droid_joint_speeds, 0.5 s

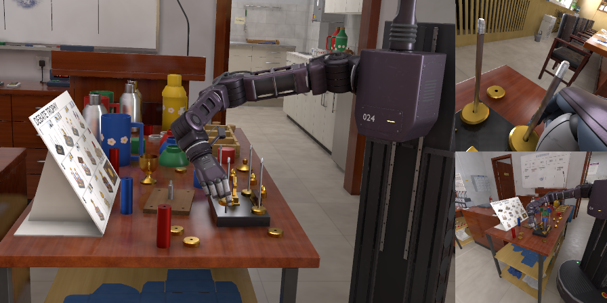R joints 70 54 -85 80 123 -61 -45, 479 -190 823, -33 18 -93, 47 88 0, 20, tips 13 15 104, 12 59 105, 5 37 54, -8 36 48, -18 35 44. Torso joints 605. Base. Camera 1400 667 1245, -71 -66 -23, -69 72 5

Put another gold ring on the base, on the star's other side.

[-0.08, -0.04, 0.01, -0.07, 0.00, 0.03, -0.08, 0.72, 0.000, -0.017, 0.002, -0.001, 0.018, 0.003, 0.000, 0.000, 0.000, 0.000, 0.000, 0.000, 0.000, 0.000, 0.000, 0.000, 0.000, 0.000, 0.000]
